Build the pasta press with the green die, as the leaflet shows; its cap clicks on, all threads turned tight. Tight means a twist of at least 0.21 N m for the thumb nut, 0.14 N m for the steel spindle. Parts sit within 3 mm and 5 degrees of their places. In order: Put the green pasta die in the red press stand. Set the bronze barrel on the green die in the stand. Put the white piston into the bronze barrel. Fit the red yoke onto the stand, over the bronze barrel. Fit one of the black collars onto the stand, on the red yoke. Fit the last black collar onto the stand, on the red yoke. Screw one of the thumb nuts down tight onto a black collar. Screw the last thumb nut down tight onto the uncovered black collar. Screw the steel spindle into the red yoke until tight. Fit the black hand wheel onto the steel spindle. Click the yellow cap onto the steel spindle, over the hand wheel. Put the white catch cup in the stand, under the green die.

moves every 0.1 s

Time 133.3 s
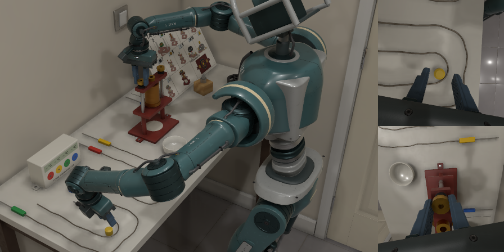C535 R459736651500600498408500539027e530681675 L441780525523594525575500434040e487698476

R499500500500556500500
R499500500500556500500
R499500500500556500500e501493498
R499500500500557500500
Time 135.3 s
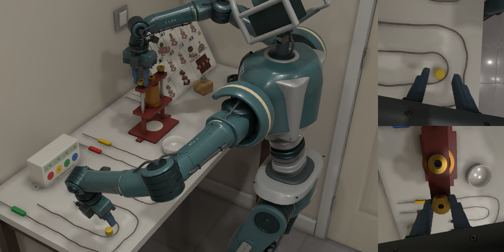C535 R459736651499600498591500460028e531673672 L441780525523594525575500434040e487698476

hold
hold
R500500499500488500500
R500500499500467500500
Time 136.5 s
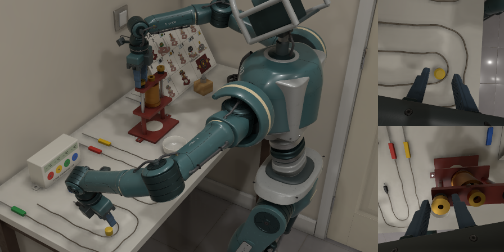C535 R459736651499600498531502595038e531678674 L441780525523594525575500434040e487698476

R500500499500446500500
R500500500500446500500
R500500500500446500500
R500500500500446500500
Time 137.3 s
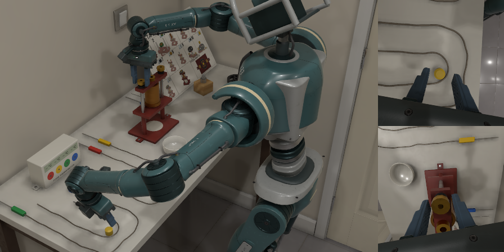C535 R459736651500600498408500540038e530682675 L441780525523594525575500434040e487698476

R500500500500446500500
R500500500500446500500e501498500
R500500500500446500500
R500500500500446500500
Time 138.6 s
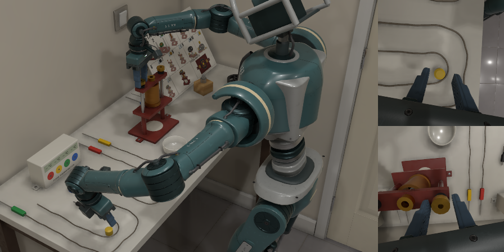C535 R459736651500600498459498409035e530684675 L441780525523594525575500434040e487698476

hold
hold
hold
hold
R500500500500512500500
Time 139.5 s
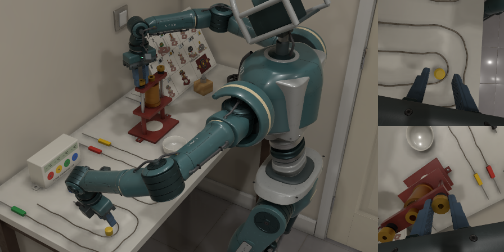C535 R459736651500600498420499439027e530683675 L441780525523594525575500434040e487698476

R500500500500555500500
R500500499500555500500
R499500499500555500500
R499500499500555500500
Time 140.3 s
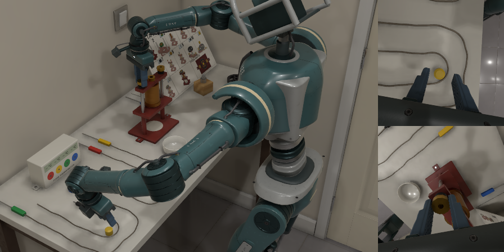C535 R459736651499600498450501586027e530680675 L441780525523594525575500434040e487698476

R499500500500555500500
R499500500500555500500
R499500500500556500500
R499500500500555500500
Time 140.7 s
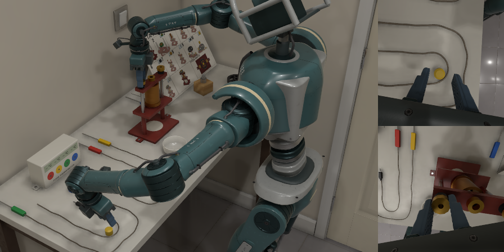C535 R459736651499600498526502596027e531678675 L441780525523594525575500434040e487698476

R499500500500555500500
R499500500500555500500
R499500501500556500500
R499500501500556500500e500492496
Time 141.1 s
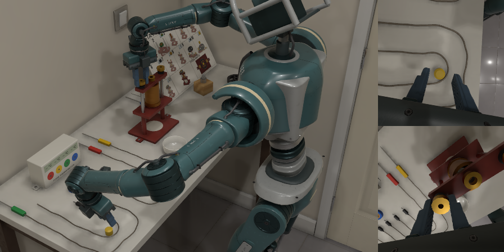C535 R459736651499600499588501548027e531677674 L441780525523594525575500434040e487698476

R499501501500555500500
R499501501500555500500
R500501501500555500500
R500501501500555500500
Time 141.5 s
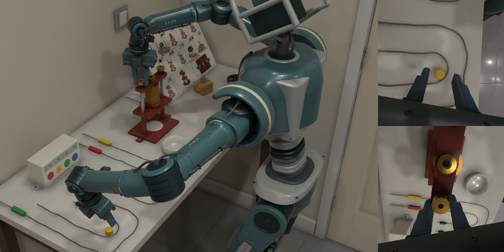C535 R459736651500600498598500481027e531674672 L441780525523594525575500434040e487698476

R500501501500556500500
R500501501500544500500
R500501501500522500500
hold
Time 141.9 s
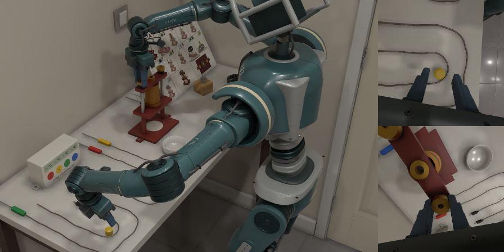C535 R459736651499600498564499423027e531672672 L441780525523594525575500434040e487698476

hold
R500501501500500500511
hold
hold
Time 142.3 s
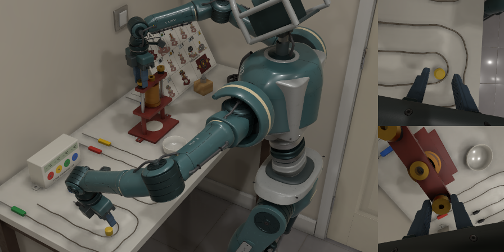C535 R459736651500600499563499422033e531672672 L441780525523594525575500434040e487698476

hold
R500499499500496500500
R500499499500478500500
R500500500500458500500
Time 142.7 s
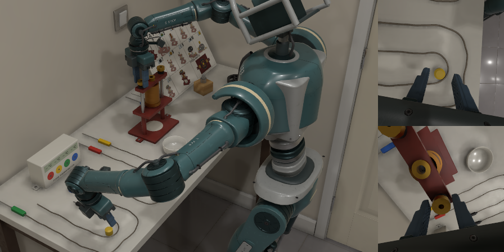C535 R459736651500600498567499426038e531672672 L441780525523594525575500434040e487698476

R500500500500448500500
R500500500500446500500
R500500500500446500500
R500500500500446500500
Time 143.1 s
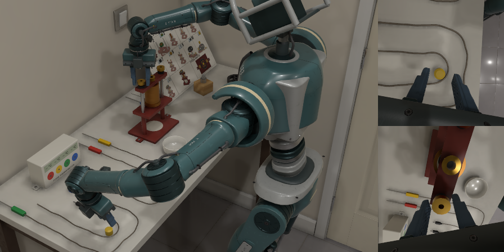C535 R459736651500600498600500491038e531675673 L441780525523594525575500434040e487698476

R500500500500446500500
R500500500500446500500
R500500500500446500500
R500500500500445500500
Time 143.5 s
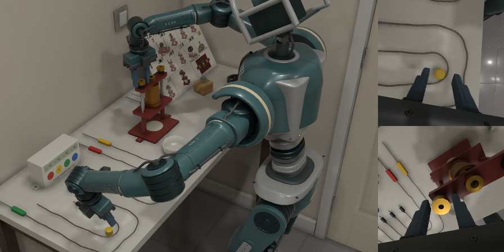C535 R459736651500600498571501571038e530678674 L441780525523594525575500434040e487698476

R500500500500446500500
R500500500500446500500
R500500500500445500500e501501501
R500500500500445500500
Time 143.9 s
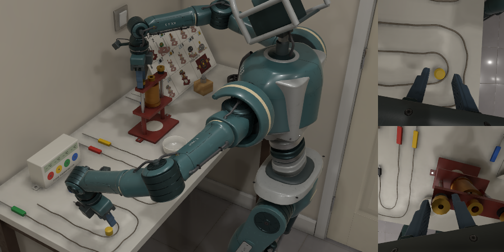C535 R459736651500600499500501600038e530679675 L441780525523594525575500434040e487698476

R500500500500446500500
R500500500500449500500
R500500500500467500500
hold
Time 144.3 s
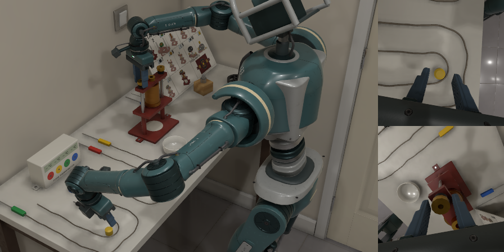C535 R459736651500600499438501579038e530680675 L441780525523594525575500434040e487698476

hold
hold
R500500500500500500479
hold
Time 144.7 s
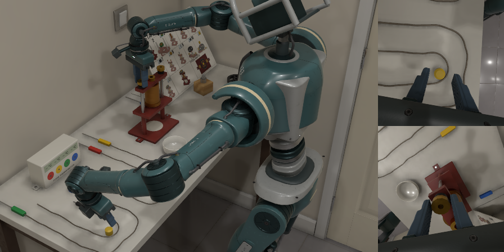C535 R459736651500600499437501578029e530680675 L441780525523594525575500434040e487698476

hold
hold
R499500500500512500500
R499500500500532500500
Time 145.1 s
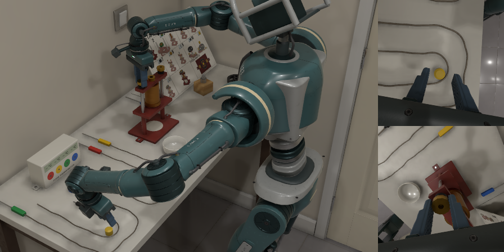C535 R459736651500600499441501581027e530680675 L441780525523594525575500434040e487698476

R499500500500547500500
R499501500500553500500
R499501500500554500500
R499501500500554500500
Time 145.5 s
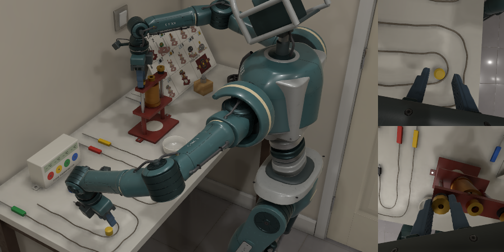C535 R459736651500600498509502600027e530679674 L441780525523594525575500434040e487698476

R499501500500553500500
R500501500500553500500e501492498
R499501500500553500500
R499501500500553500500
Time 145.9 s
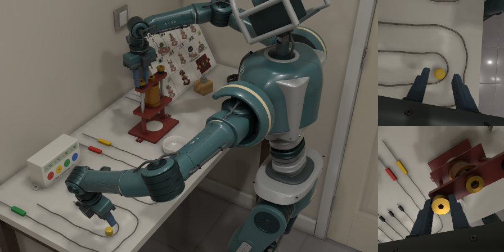C535 R459736651500600498582501558027e531677674 L441780525523594525575500434040e487698476

R499501500500554500500
R500501500500554500500
R500501500500553500500
R500501500500553500500
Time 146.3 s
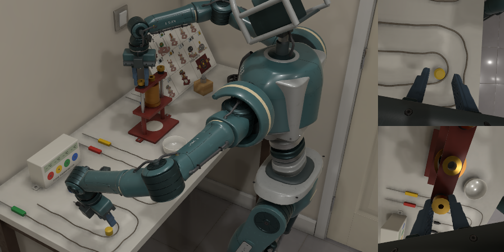C535 R459736651500600498599500484027e531675673 L441780525523594525575500434040e487698476

R500501500500542500500
R500501500500521500500
hold
hold
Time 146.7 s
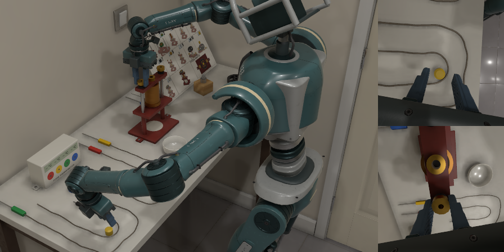C535 R459736651499600498590500457027e531674673 L441780525523594525575500434040e487698476

R500501500500500500511
hold
hold
hold
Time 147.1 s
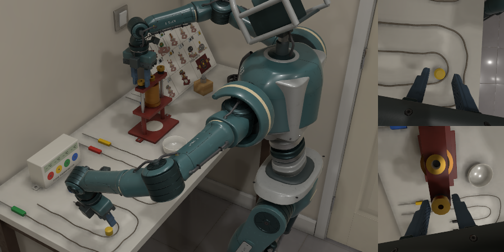C535 R459736651500600498590500457038e531674673 L441780525523594525575500434040e487698476

R500499501501496500500
R499499501500478500500
R499500500500459500500
R500501500500448500500
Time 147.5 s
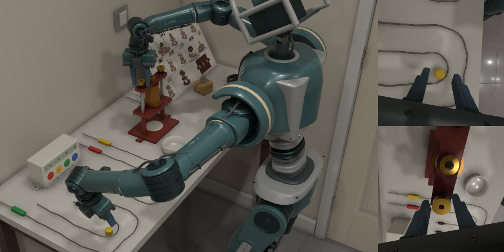C535 R459736651500600499600500495038e531675673 L441780525523594525575500434040e487698476

R500500500500446500500
R500500500500446500500
R500500500500446500500
R500500500500445500500
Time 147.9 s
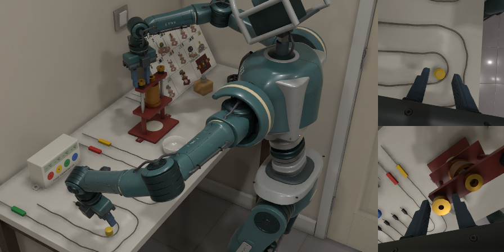C535 R459736651500600499574501567038e530677674 L441780525523594525575500434040e487698476

R500500499500445500500
R500500500500446500500
R500500500500446500500
R500500500500446500500
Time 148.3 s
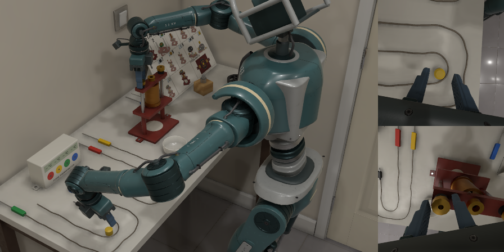C535 R459736651500600499515501599038e530679675 L441780525523594525575500434040e487698476

R500500500500446500500
R500500500500445500500
R500500500500446500500
R500500500500446500500e500500500
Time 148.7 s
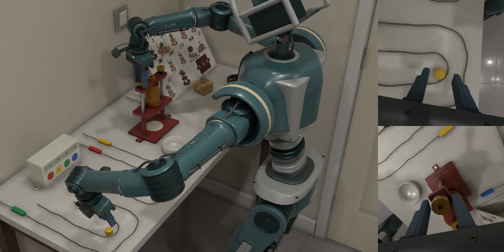C535 R459736651500600499433501574038e530681675 L441780525523594525575500434040e487698476

R500500500500450500500
R500500500500467500500
hold
R500500500
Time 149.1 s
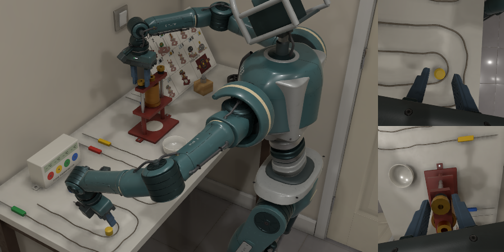C535 R459736651500600499410500543038e530681675 L441780525523594525575500434040e487698476

hold
R500500500500500500479
hold
hold
hold
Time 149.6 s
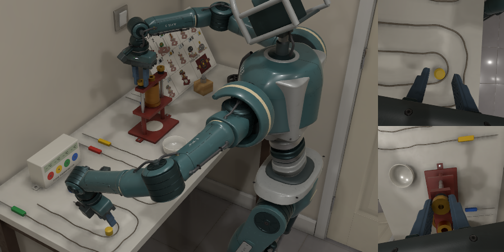C535 R459736651500600499410500543027e530681675 L441780525523594525575500434040e487698476

hold
hold
R499500500500513500500
R499500500500535500500
R499500500500551500500
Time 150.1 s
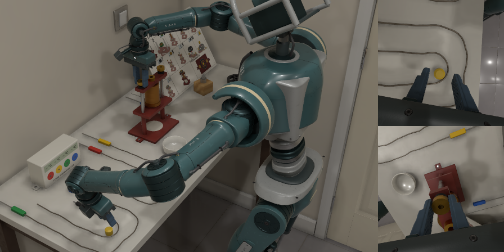C535 R459736651500600499428501569027e530681675 L441780525523594525575500434040e487698476

R499500500500557500500
R500500500500558500500
R500500500500558500500
R500500500500557500500
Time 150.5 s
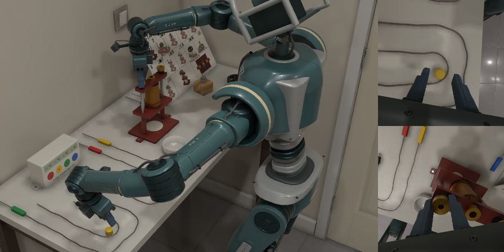C535 R459736651500600498503502600027e530680675 L441780525523594525575500434040e487698476

R499500500500557500500
R499500500500558500500
R500500500500558500500e501492498
R500500500500558500500
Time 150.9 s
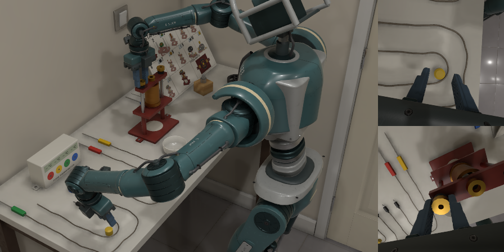C535 R459736651500600498569501573027e530678674 L441780525523594525575500434040e487698476

R500500500500557500500
R500500500500551500500
R500500500500541500500
R500500500500526500500
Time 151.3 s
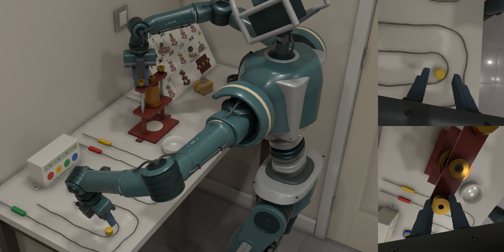C535 R459736651500600498599501510027e531675673 L441780525523594525575500434040e487698476

R500500500500513500500
hold
hold
R499500500500501500514
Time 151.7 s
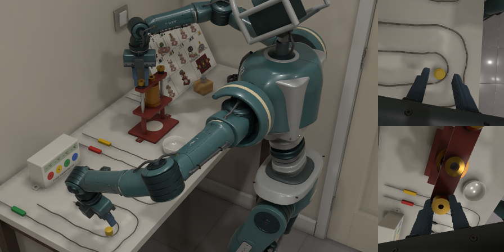C535 R459736651499600498600501500027e531675673 L441780525523594525575500434040e487698476

hold
hold
hold
R501498500
